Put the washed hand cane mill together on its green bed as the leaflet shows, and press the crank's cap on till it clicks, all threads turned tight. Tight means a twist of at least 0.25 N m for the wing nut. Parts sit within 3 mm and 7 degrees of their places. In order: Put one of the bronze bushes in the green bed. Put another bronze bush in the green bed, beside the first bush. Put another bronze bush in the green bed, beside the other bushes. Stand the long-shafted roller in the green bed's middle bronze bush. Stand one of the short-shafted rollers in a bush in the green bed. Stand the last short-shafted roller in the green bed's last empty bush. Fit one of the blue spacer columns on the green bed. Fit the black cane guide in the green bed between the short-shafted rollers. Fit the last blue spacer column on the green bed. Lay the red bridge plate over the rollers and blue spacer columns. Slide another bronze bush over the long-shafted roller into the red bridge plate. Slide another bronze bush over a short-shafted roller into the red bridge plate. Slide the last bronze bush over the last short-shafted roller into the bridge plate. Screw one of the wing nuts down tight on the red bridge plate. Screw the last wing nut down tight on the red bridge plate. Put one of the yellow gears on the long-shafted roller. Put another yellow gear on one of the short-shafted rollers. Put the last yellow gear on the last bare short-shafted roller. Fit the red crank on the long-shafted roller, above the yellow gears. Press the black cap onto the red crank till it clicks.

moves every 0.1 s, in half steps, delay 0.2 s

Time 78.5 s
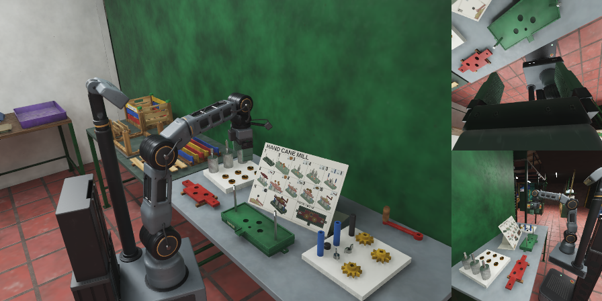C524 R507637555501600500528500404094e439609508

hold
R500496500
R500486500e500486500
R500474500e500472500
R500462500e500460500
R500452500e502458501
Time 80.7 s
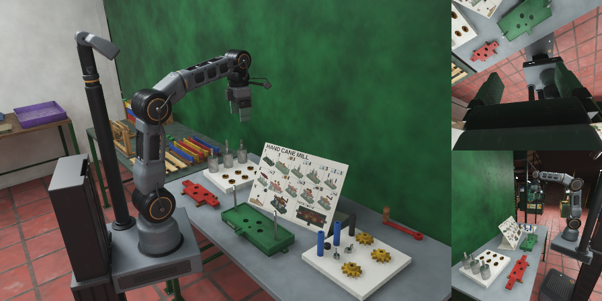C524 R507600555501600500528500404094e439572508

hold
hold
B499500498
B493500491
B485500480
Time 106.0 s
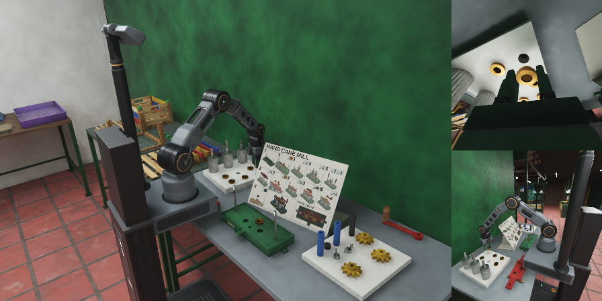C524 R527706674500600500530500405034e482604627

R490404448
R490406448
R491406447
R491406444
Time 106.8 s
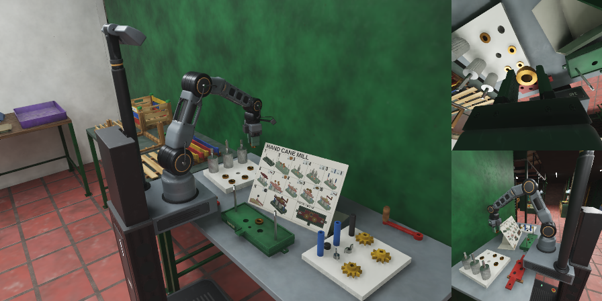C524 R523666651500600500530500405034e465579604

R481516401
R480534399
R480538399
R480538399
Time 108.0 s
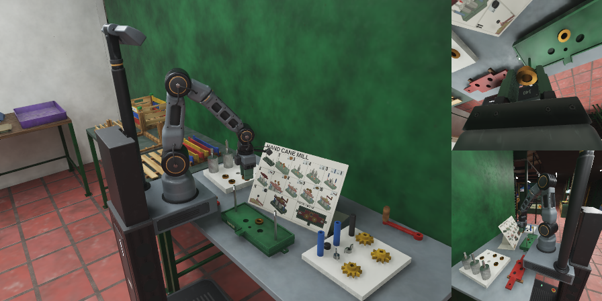C524 R511681589500600500530500405034e450571583

R487574427
R490584445
R492588461
R497580479
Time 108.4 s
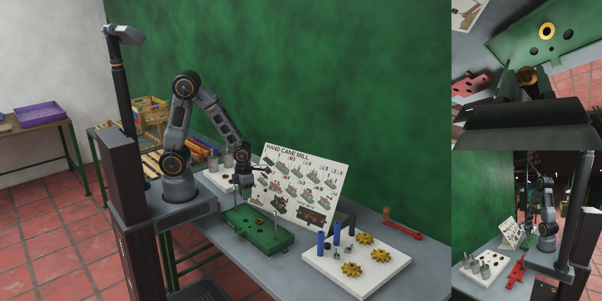C524 R507695572500600501530500405034e458573579

R501570493
R500554500
R499538501
R500518500
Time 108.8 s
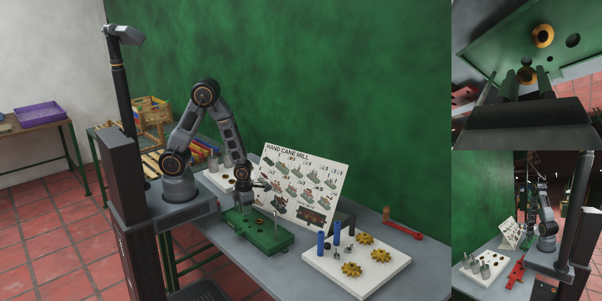C524 R507711568500600500530500405034e476581574

hold
hold
hold
hold
hold
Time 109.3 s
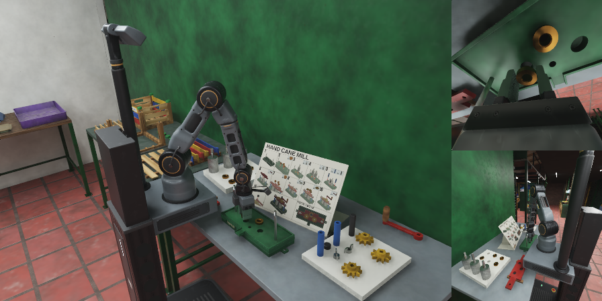C524 R507715568500600500530500405034e481584573

hold
R503508500
R503516500499500499500
R501520501
R500518500
R500516500
R500516500
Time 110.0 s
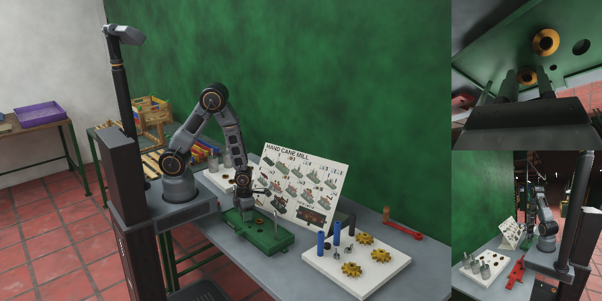C524 R507718568501600499530499405034e484586573

hold
hold
R500504500500500500510
hold
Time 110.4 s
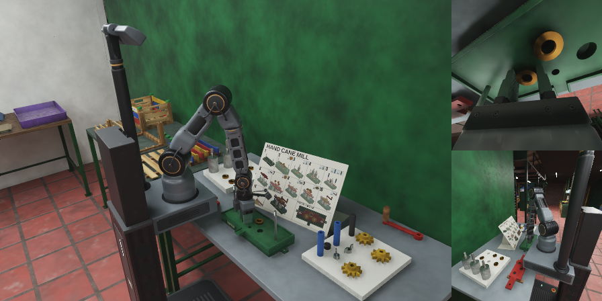C524 R507721568501600499530499405034e486588572

hold
hold
R500502500
hold
R500496500
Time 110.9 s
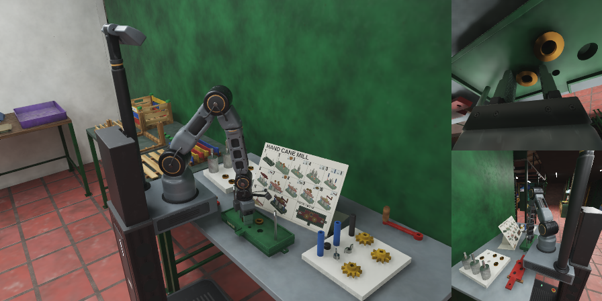C524 R507721568501600499530499405044e487588572

R500482500
R500464500
R500448500
R499436499
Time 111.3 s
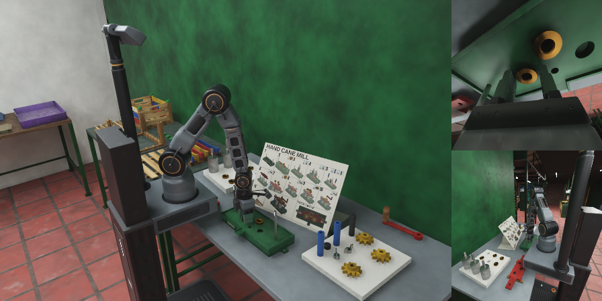C524 R507718568501600499530499405044e485587573

R500422500
R500412503
R502404513
R503404527500498500500
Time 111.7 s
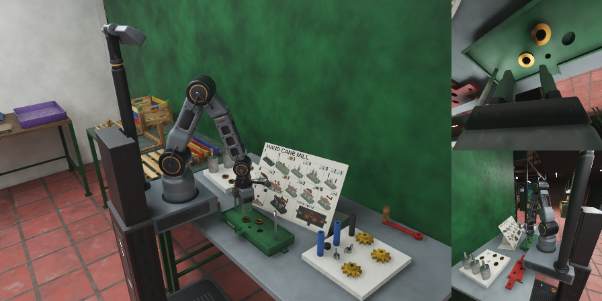C524 R507703568501600499530499405044e472578575

R506422559500494500500
R510448589501492501500
R512470607500490503500
R512480613501488501500
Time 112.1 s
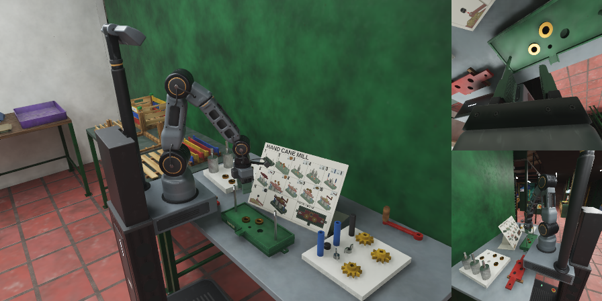C524 R508685577501600499532499405044e452572580

R511484614500488500500
R511486614500490500500
R514486614501490501500
R514484614503490500500
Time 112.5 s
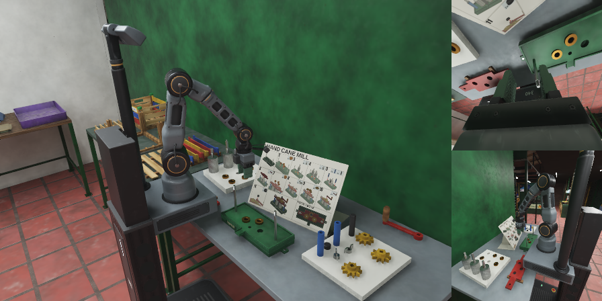C524 R510681601501600498540498408044e450572584

R513484615503490500500
R511486617501488501500
R513486615501488501500
R513488615501490501500
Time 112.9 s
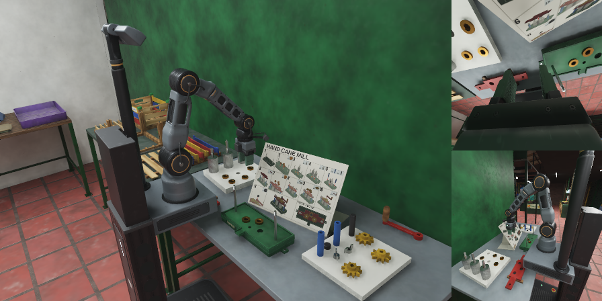C524 R513677625501600499546499411044e455573590

R511504611501490501500
R512526607501490499500
R512550601501490499500
R510566594501492501500
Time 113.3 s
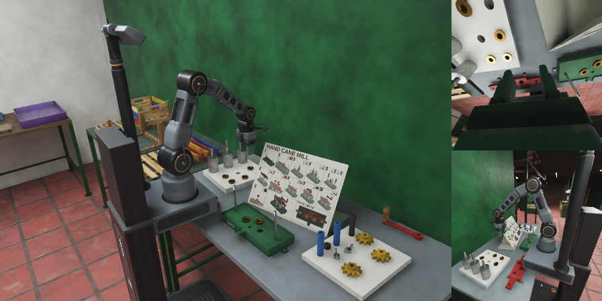C524 R515676648500600499553499415044e461577601

R510574592501492501500
R510576592503492500503
R508576593501490499500
R508576590501490499500
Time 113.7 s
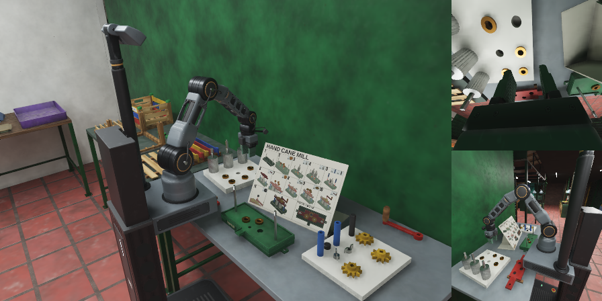C524 R517690667500600499558499418044e470587616

R508574587501492499500
R507568579501494501500
R505554558501494501500
R502540534
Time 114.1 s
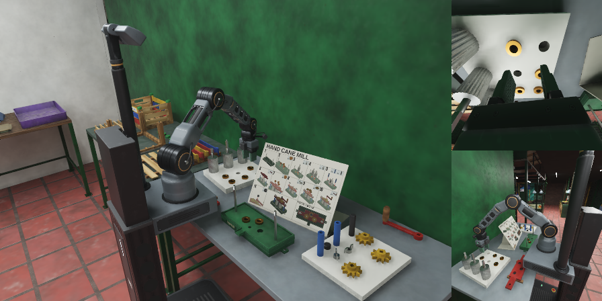C524 R519704686500600499563499422047e476602630

R502522515
R500510506501500499500
R500502500
hold
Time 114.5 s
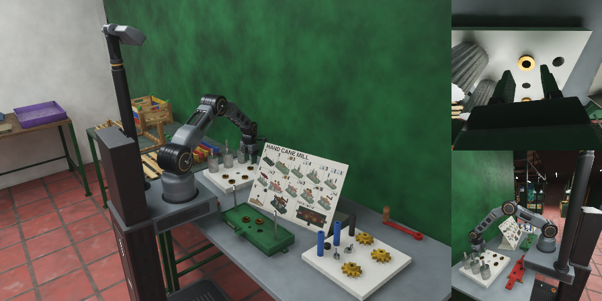C524 R519711692500600500564500423047e478611637

hold
hold
R500512500
R500526500
R500538500
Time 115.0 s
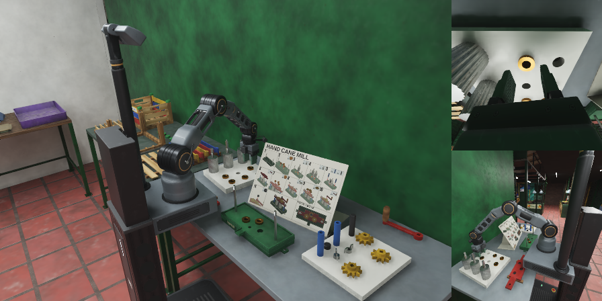C524 R519711692500600500564500423047e478611636

R500540500
R500534500
R501522501
R500512500
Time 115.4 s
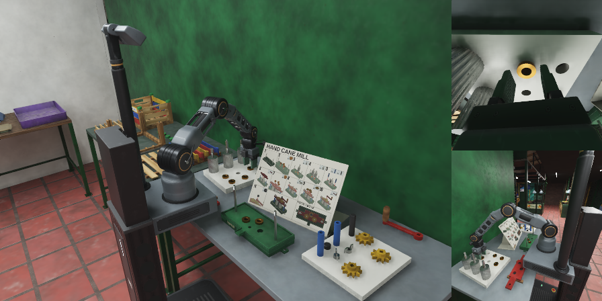C524 R519718692500600500564500423047e479615638

hold
hold
R500500500500500500480
hold
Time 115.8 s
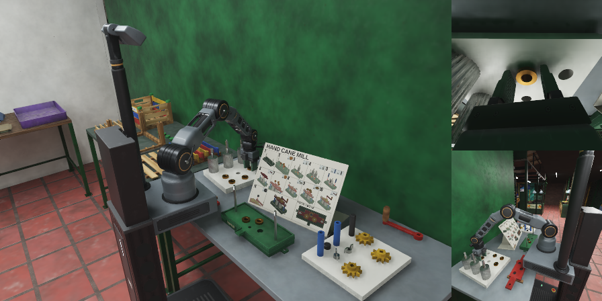C524 R519722692500600500564500423047e480618639

hold
hold
hold
hold
hold
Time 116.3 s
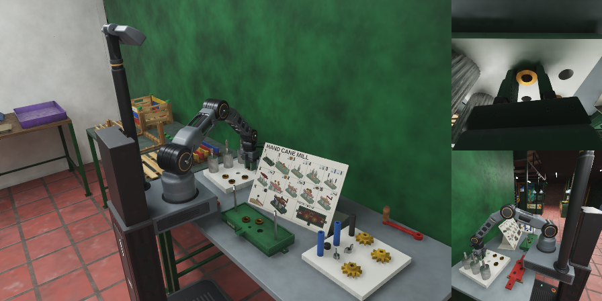C524 R519722692500600500564500423035e480618639

hold
R500490500500500500490
R500478500
R500464500
R500454497
R500440484
